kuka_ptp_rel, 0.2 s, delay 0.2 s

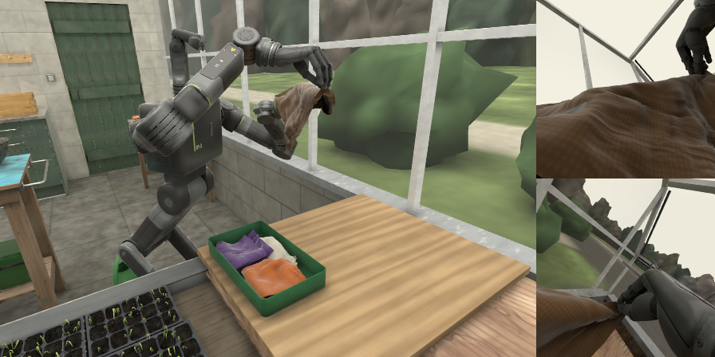R joints 108 41 -63 103 50 -80 55, 567 -154 1308, 58 9 -81, 81 5 58, 0, tips 14 40 125, 22 50 126, 3 51 125, -12 47 122, -27 49 109. L joints 55 24 -46 133 -23 -72 63, 502 59 1229, 93 -24 -29, -32 -10 -94, 0, tips 15 -39 125, 21 -49 125, 4 -48 126, -13 -47 122, -28 -49 109. Torso joints 284. Base. Camera 756 -984 1379, -37 86 -36, 92 38 -4

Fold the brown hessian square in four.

R: PTP_REL {A1 -1.84, A2 1.17, A3 0.13, A4 -0.02, A5 1.22, A6 2.57, A7 -2.54}
L: PTP_REL {A1 0.74, A2 -2.11, A3 1.74, A4 0.06, A5 4.12, A6 -4.50, A7 -0.14}
